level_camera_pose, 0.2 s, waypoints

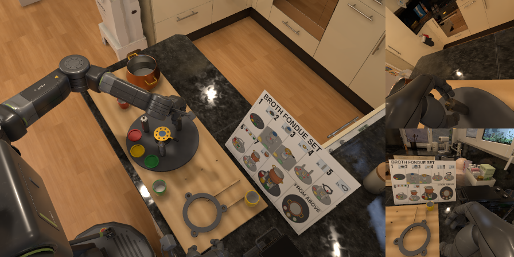R 34 845 172, -7 85 52, 99 0 14, 35, tips 15 21 124, 24 71 125, 6 72 125, -10 40 66, -22 39 60. L -51 973 670, 1 100 -1, -33 0 -94, 32, tips 15 -24 124, 24 -70 125, 6 -70 125, -10 -40 65, -22 -39 60. Base. Camera 1074, 0 84 54, 100 0 0
R509711293493585552599500514035t500500500i500500500m500500500r500500500l500500500 L487743417501600499467500406032t500500500i500500500m500500500r500500500l500500500 B500500500

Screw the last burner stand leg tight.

R509711293493585553599500514035m500499500 L487743417500600499516499401018t500493500i500510500m500507500
